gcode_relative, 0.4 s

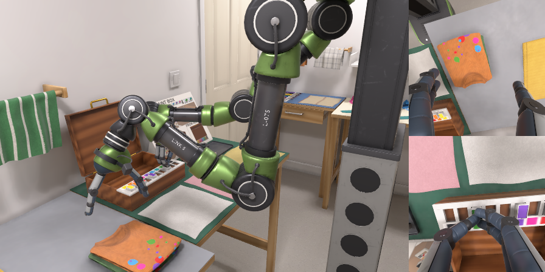R 616 -30 97, 0 0 -100, 1 100 0, 0, tips 0 -3 144, 12 5 146, -12 6 146. L 417 400 209, 0 0 -100, 34 94 0, 126, tips 0 75 145, 12 -74 147, -12 -74 147. Base. Camera -167 873 640, 52 -78 -34, -84 -54 -2

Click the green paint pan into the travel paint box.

T1 G91 G1 X-0.8 Y0.0 Z-4.8
T1 M100 (thumb) 0.0 11.2 -6.8
T1 M100 (index) 0.0 -9.7 -4.3
T1 M100 (middle) 0.0 -9.8 -4.6
